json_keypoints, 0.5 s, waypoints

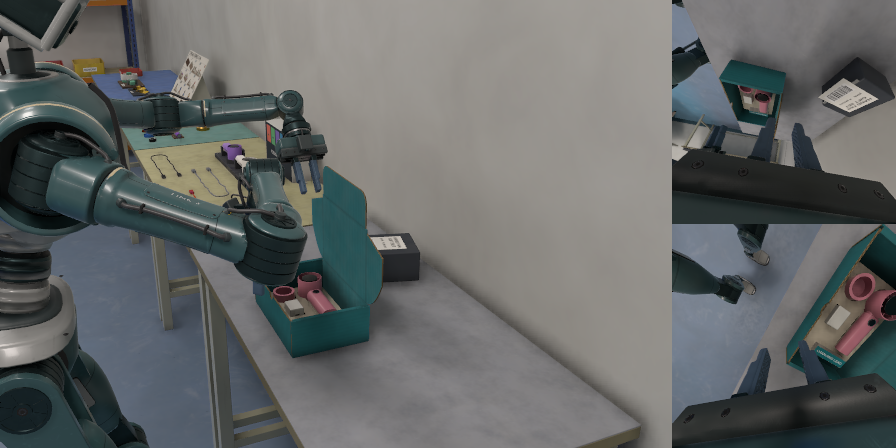R 381 -80 145, -3 2 -100, 73 68 -1, 40. L 581 213 217, 0 -61 -79, 100 -1 0, 24. Base. Camera 72 -1180 706, 35 86 -36, 92 -38 -1
{"right": {"points": [384.3, -82.4, 264.9, 359.2, -100.9, 145.2, 403.1, -59.8, 144.8]}, "left": {"points": [581.9, 286.4, 311.5, 603.5, 212.5, 216.8, 559.3, 212.7, 216.9]}, "base": [0.0, 0.0, 0.000]}

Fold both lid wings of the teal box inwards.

{"right": {"points": [464.7, -161.9, 305.6, 427.7, -148.8, 189.0, 476.4, -125.2, 188.8]}, "left": {"points": [574.2, 273.7, 303.3, 595.7, 199.7, 208.7, 551.5, 200.0, 208.8]}}
